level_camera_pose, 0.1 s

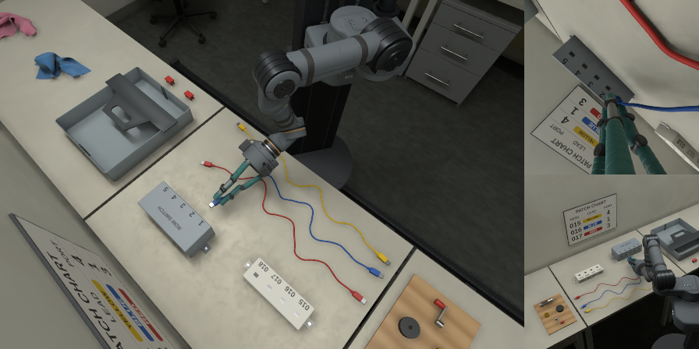R -147 831 373, -74 34 -59, 27 94 21, 18. Base. Camera 899, -2 88 48, 100 2 0
R463708343426534441527594521018 B500500500

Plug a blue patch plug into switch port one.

R465710339434534433524594524009
